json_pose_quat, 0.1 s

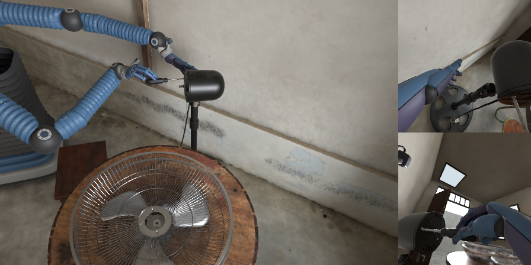R 912 -407 832, 75 -62 -23, -13 -48 87, 16, tips 15 27 144, 23 55 142, 7 61 142, -9 36 58. L 1046 -358 763, -11 -87 -49, -88 -15 45, 5, tips 62 -120 84, 26 -137 132, -5 -143 138, -21 -132 135. Camera 765 -1476 1616, 23 65 -73, 96 -29 5
{"right": {"position": [0.912, -0.407, 0.832], "rotation": [0.482, 0.768, 0.160, 0.389], "gripper": 0.016, "thumb": [0.015, 0.027, 0.144], "index": [0.023, 0.055, 0.142], "middle": [0.007, 0.061, 0.142], "ring": [-0.009, 0.036, 0.058]}, "left": {"position": [1.046, -0.358, 0.763], "rotation": [0.454, 0.725, -0.469, 0.221], "gripper": 0.005, "thumb": [0.062, -0.120, 0.084], "index": [0.026, -0.137, 0.132], "middle": [-0.005, -0.143, 0.138], "ring": [-0.021, -0.132, 0.135]}}

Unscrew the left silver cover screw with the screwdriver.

{"right": {"position": [0.914, -0.407, 0.831], "rotation": [0.541, 0.730, 0.203, 0.365], "gripper": 0.001, "thumb": [0.017, 0.053, 0.142], "index": [0.021, 0.048, 0.140], "middle": [0.006, 0.043, 0.134]}, "left": {"position": [1.047, -0.358, 0.763], "thumb": [0.062, -0.121, 0.084], "ring": [-0.021, -0.133, 0.135]}}
